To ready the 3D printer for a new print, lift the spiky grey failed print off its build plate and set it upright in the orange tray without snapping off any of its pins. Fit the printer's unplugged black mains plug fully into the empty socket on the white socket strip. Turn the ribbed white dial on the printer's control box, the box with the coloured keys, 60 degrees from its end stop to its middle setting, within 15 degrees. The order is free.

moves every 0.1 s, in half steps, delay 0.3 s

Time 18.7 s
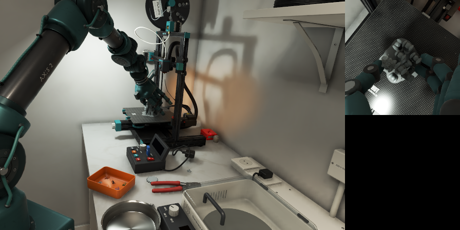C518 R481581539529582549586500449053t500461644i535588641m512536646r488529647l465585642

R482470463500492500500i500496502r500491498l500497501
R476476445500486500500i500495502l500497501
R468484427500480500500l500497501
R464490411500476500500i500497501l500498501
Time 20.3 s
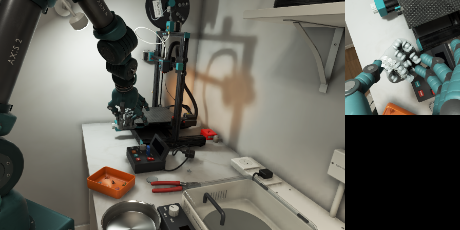C518 R461578472494582557599499512053t500461644i535578645m512536646r488528647l465578645

R506528399500468500500
R507528401498468501500
R507532403498470501500
R507534411498472500500
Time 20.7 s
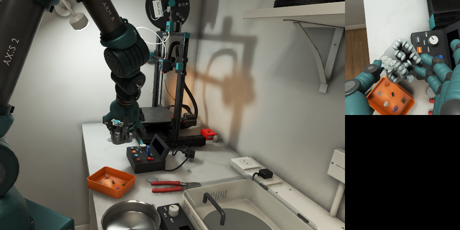C518 R462583450480582554594499535053t500461644i535578645m512536646r488528647l465578645

R505540429498478500500
R503546451498484501500
R502544474498490501500
R503536488
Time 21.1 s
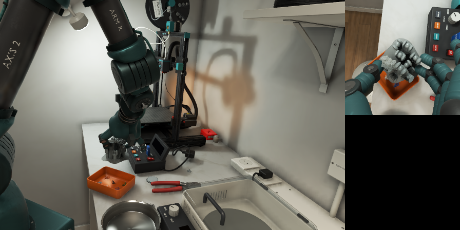C518 R463591431470582549585499553053t500461644i535578645m512536646r488528647l465578645

R501522496
hold
Rr500490498
hold
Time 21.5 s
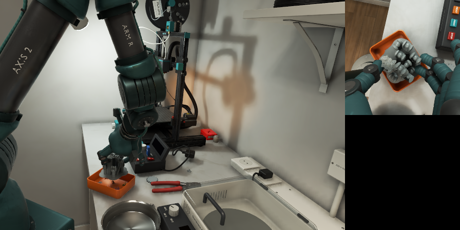C518 R463598427467582547582500557053t500461644i535578645m512536646r488528647l465578645

hold
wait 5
R500512500
R498524500502498500500
R498528501
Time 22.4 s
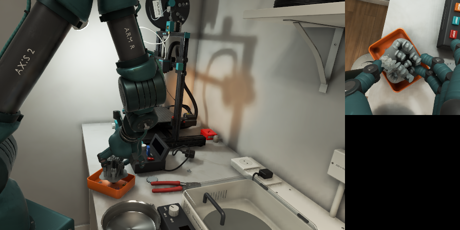C518 R463599428468582547582500557053t500461644i535578645m512535646r488528647l465578645

R500528500
R500526500
R500524500
R498514500
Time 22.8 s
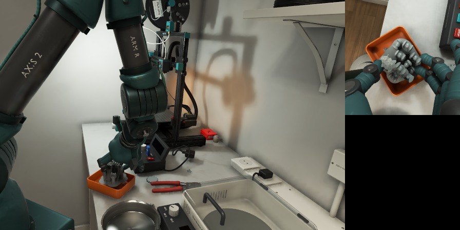C518 R463604428467582547582500558053t500461644i535578645m512535646r488528647l465578645

hold
hold
hold
Rt500506500m500496500r500495499
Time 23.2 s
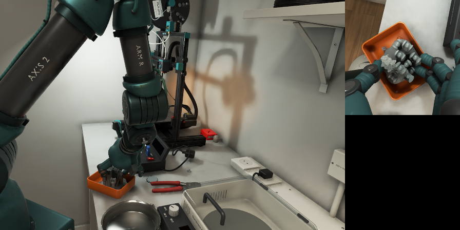C518 R463607428467582547582500558053t500461644i535578645m512535646r488528647l465578645

Rt500500499m500499500r500499500
Rt500499500m500501500r500501500
hold
Rt500499500m500501500r500501500
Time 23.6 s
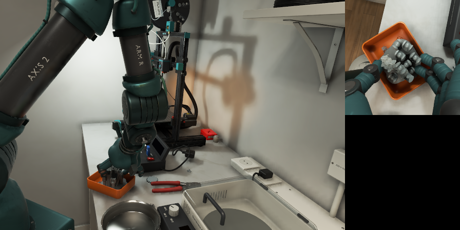C518 R463607428467582547582500558054t500460644i535578645m512536647r488529647l465578645

Rm500501500r500501500
Rt500495500i500502499m500505500r500506500l500502499
Rt500491500i500512493m500508500r500512500l500513493
Rt500490500i500517491m500507500r500513500l500516491
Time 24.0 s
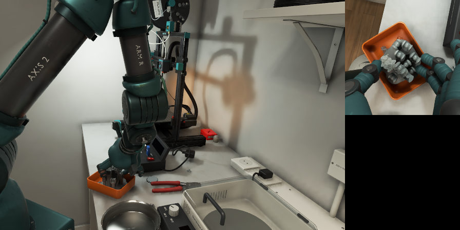C518 R463607428467582547582500558057t500458644i535578645m512537647r488530647l465578645

Rt500494500i500516490m500503500l500516490
Rt500499500i500514490l500513491
Rt500502500i500506495l500510492
Rt500503500i500504497
